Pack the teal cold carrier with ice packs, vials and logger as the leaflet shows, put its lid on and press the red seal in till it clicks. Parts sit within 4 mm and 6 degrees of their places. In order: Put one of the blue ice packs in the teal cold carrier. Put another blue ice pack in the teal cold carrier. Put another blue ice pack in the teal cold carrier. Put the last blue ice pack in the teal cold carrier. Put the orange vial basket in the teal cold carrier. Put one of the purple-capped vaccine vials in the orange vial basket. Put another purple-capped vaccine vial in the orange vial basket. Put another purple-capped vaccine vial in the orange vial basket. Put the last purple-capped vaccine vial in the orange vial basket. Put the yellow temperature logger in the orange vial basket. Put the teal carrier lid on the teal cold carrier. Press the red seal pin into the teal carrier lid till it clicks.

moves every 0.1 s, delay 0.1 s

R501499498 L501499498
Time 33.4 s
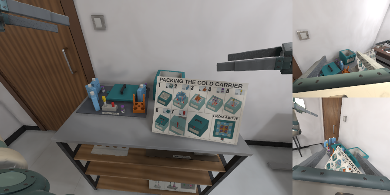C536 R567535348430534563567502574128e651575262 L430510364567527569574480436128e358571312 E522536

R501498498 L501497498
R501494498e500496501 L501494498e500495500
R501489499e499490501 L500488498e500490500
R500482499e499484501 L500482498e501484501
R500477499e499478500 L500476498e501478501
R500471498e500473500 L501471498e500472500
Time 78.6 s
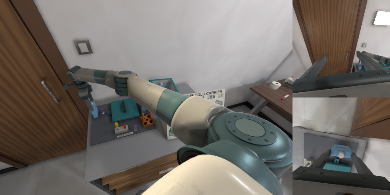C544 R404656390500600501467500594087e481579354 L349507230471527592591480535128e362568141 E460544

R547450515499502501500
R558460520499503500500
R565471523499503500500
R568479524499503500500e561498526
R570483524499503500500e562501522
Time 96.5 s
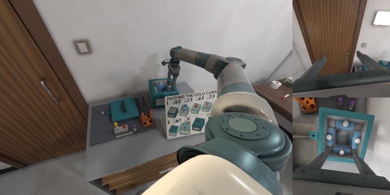C544 R550645437499600501488499599097e595570365 L349506230470527592591480535128e360568141 E460544

R473479463499522500500
R471493459499524500500
R470500458499524500500
R469503458499524501500
R469504458499525501500
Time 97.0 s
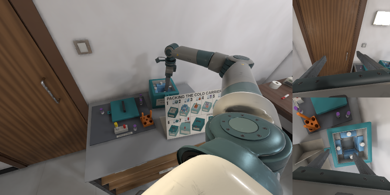C544 R539639423500600501519499598097e600567363 L349506230470527592591480535128e360568141 E460544

R469504458499525501500
R469504457499525500500
R469504458499524500500
R469504458500524500500e493501504
R470504458500525501500e490503505
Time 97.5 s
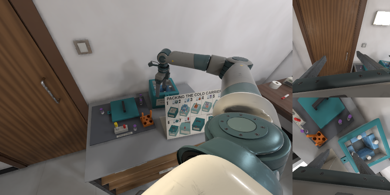C544 R526641406500600501552499586097e600568363 L349506230470527592591480535128e360568141 E460544

R470504458500525501500
R470504458499525501500
R470504458499524501500
R469504458499524500500
R470506459499524500500
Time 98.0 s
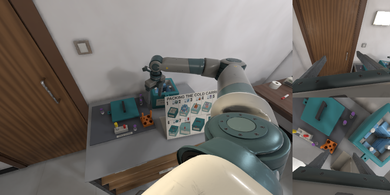C544 R513643389500600501578500563097e596571365 L349507230470527592591480535128e360568142 E460544

R471509461499523500500
R475513465499521500500
R483517475500515500500
R492520486
R497517494
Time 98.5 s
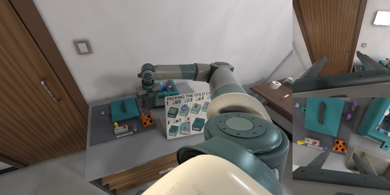C544 R503648376501600500592499538097e588577368 L349507230470527592591480535128e361568142 E460544

R500512499
hold
hold
hold
hold
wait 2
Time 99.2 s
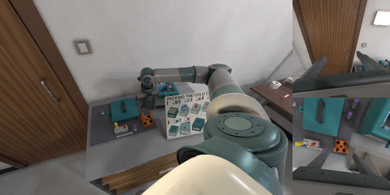C544 R503652375500600500593499537097e587579368 L349507230470527592591480535128e361568142 E460544

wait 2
R501506500
R501513500
R501520500
R500522500500501501500e496505500
R500519500e497504500
R500513500
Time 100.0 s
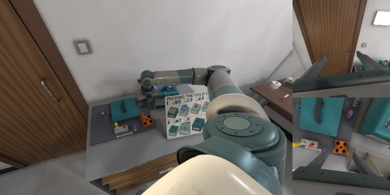C544 R503657375500600500593500537097e587581367 L349507230470527592591480535128e361568142 E460544

hold
hold
R501500500
R501499500500500500460
R501499500500500500460
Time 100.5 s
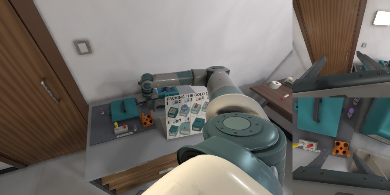C544 R502661375500600500593500536097e586581367 L349507230470527592591480535128e361568142 E460544

R501499499500500500460
R501499499500500500490
R501499499500500500490
R501499500500500500490
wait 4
R501493499
R501484499
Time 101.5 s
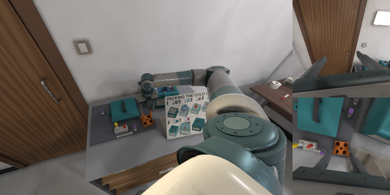C544 R502661375500600500593500536071e586581367 L349507230470527592591480535128e361568142 E460544

R501467499
R501452499
R501439499
R501431500500499500500
R503427504500497500500
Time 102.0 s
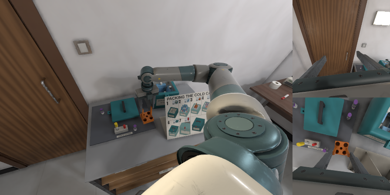C544 R502648375500600500593500536071e587577368 L349507230470527592591480535128e361568142 E460544

R506428509500494500500
R512435518499488500500
R517445527499482500500
R521460535500478500500
R523472539500476500500
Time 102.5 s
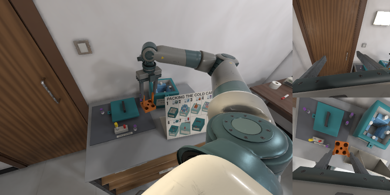C544 R505621380500600500588500547071e589567369 L349507230470527592591480535128e361568142 E460544

R524484540501475500500
R523492540501475500500
R523497540501475500500e505494498
R524499540501475500500
R524499539501474500500
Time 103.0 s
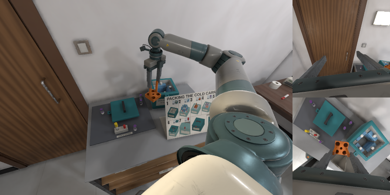C544 R514613396499600499567501574071e592564368 L349507230470527592591480535128e360568142 E460544

R524499539501474500500
R523500539501474500500
R523500540501475500500
R523500540501475500500
R523499540501475499500
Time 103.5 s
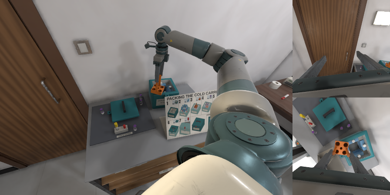C544 R523614413499600499537501593071e593563367 L349507230470527592591480535128e360568142 E460544

R523499539501474499500
R523500539501474500500
R522502537501475500500
R521504534501478500500
R516508526501483500500
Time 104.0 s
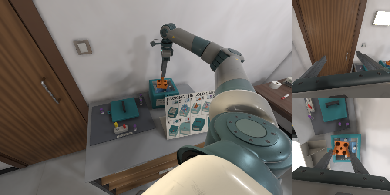C544 R532614429499600499502501600071e590562369 L349507230470527592591480535128e360568141 E460544

R510511517501488500500
R505511509
R503509503
hold
R501502499
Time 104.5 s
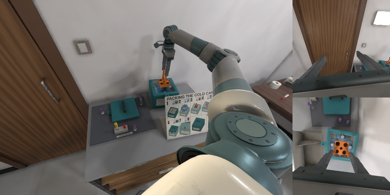C544 R536618437500600500485500599071e588563370 L349507230470527592591480535128e360568141 E460544

hold
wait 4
R500498498
hold
hold
hold
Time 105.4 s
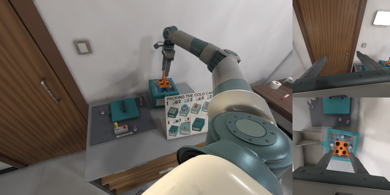C544 R536619437500600500485500599071e588563369 L349507230470527592591480535128e360568141 E460544

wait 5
R500504499
R500512499
R500526499
R500536499
R500541499
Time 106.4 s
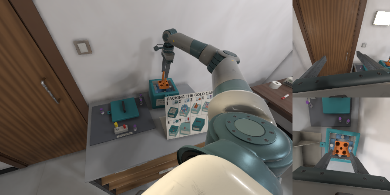C544 R536624437500600500485500599071e588565369 L349507230470527592591480535128e360568142 E460544

R500540499
R500541499
R501544499
R501547499
R501547499
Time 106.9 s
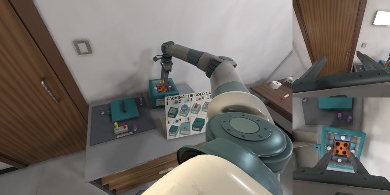C544 R536642437500600500485500599071e588571369 L349507230470527592591480535128e360568141 E460544

R500540499
R500531499
R501520499e496504501
R501511498e497502501
R501505499
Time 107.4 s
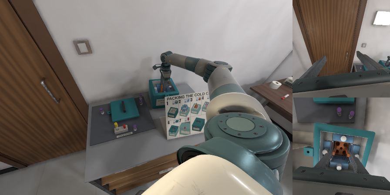C544 R536656437500600500485500599071e586576368 L349507230470527592591480535128e360568141 E460544

R500501499
hold
hold
R500500499500500500510
R500500499500500500508
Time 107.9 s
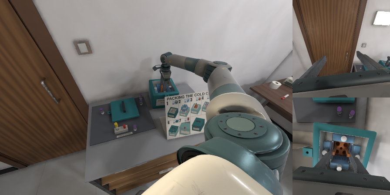C544 R536657437500600500485500599071e586576369 L349507230470527592591480535128e360568142 E460544

hold
R501499499
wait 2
R501492499
R500483499
R498467499
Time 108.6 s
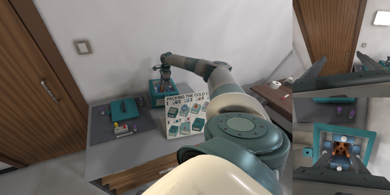C544 R536656437500600500485500599079e586576369 L349507230470527592591480535128e360568142 E460544

R493455497501500500465
R477454491
R460462485502500500500
R444480480503500500500
R436495477503500500500
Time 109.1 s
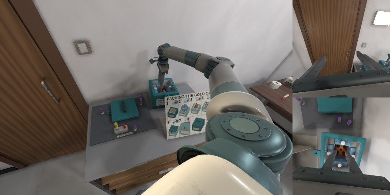C544 R527641434500600502485498599044e586572370 L349507230470527592591480535128e360568142 E460544

R431506476503500501500
R431510475503500501500
R431511475504500501500
R431511475504500501500
R431511475504500501500
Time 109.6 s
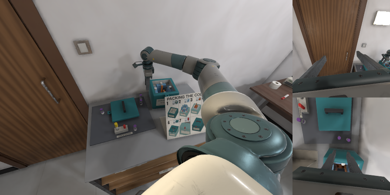C544 R500644424499600507485493599044e574575373 L349507230470527591591480535128e361568141 E460544

R431512476503500501500
R431512476503500501500e447509506
R431511476504500501500e445509504
R431511476504500501500
R431511475504499501500
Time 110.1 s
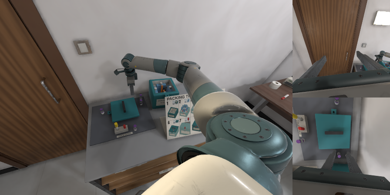C544 R471649415499599512485488598044e554580376 L349507230470527591591480535128e361568141 E460544

R431511475504499501500
R431511475504500501500
R432511476504500501500
R432511476504500501500
R432511476504500501500
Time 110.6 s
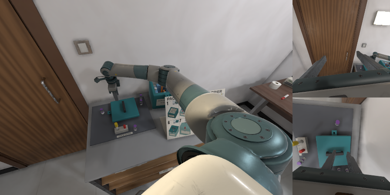C544 R443654405498599517485483597044e530584374 L349507230470527591591480535128e361568142 E460544

R432512476504500501500
R436514477504500501500
R443517480
R461521486503500501500
R479522493
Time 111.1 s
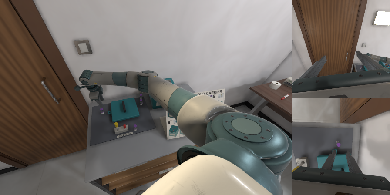C544 R417660396498598521485479597044e504587366 L349507230470527591591480536128e361568142 E460544

R494519497
R500512500
R502506500500499501500
hold
R501500499
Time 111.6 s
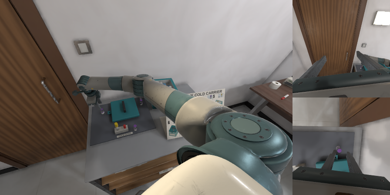C544 R413666395497597522485477596044e498590362 L349507230470527592591480535128e361568141 E460544

hold
hold
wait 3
R503499501
hold
hold
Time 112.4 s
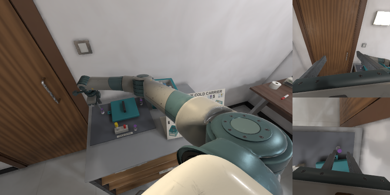C544 R413666395497597522485478596044e499590362 L349507230470527592591480535128e361568142 E460544

hold
hold
R502504500
R502509500
R502517500
R501521500
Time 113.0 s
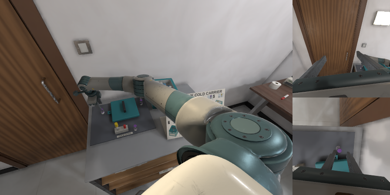C544 R414667395497597522485478596044e499591362 L349507230470527592591480535128e361568142 E460544

R501521500
R502518500
R502512500
R502507500
hold
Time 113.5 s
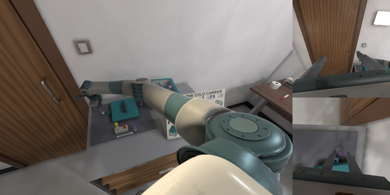C544 R414675395497597522485478596044e498594360 L349507230470527592591480535128e361568142 E460544

hold
hold
R502499499500500500473
hold
hold
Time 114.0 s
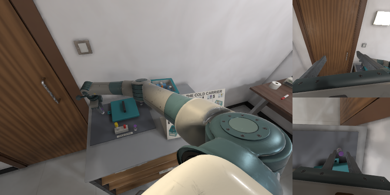C544 R414676395497597522485478596026e498594360 L349507230470527592591480535128e361568142 E460544

hold
hold
R501499500500500501496
hold
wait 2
R502493500
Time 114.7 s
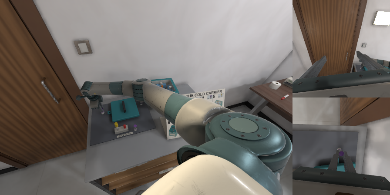C544 R414676395496597522485478596020e498595360 L349507230470527592591480535128e361568142 E460544

R503484500
R506469502
R512456504
R526451508
R541452514
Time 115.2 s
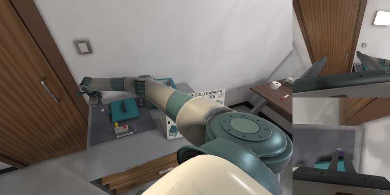C544 R416667396496597523485477596020e501591363 L349507230471527592591480535128e361568142 E460544

R554461519
R563470523
R567477524
R568480525
R568481524
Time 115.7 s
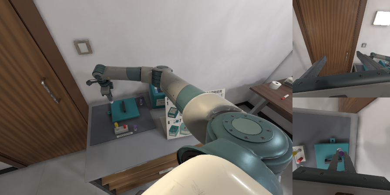C544 R437653404496597523485477596020e522584372 L349507230471527592591480535128e361568142 E460544

R569480524
R569480524
R569480524
R569481525
R568481525
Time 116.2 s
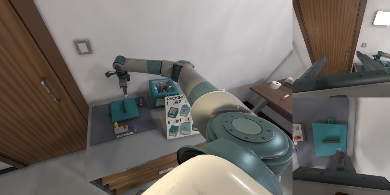C544 R464645414496597522485477596020e547579376 L349507230471527592591480535128e361568142 E460544

R568480525
R568480524
R568480524
R568480524
R568480524
